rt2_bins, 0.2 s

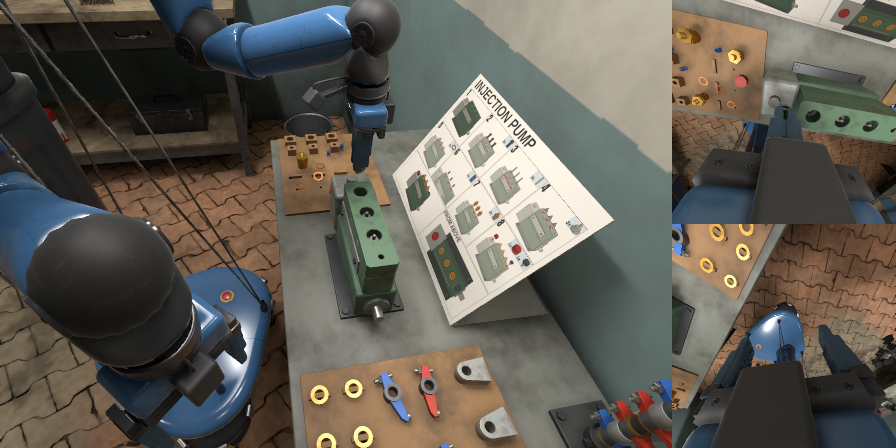R 333 -360 182, 0 0 -100, -50 -87 0, 94. L 497 50 194, 0 1 -100, 23 -97 -1, 5. Base. Camera 476 -474 590, -2 67 -74, 100 7 3

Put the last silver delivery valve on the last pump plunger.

0 128 128 128 128 128 128 0 130 103 131 128 128 128 255 128 128 128
